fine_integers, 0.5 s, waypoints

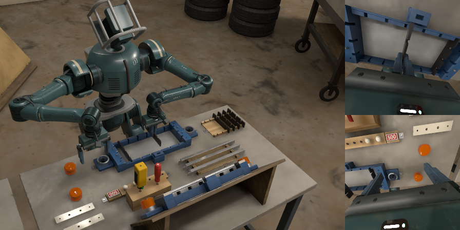R 401 -316 202, 0 1 -100, 0 -100 -1, 110. L 325 40 99, 0 1 -100, -10 -100 -1, 4. Base. Camera 1432 -777 1296, -60 51 -61, 60 80 7
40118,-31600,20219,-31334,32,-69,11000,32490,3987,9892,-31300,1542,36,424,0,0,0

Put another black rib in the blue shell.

40112,-31579,20211,-31324,32,-72,11000,30974,-5769,7877,-31353,1558,9,24,-19,-2,0
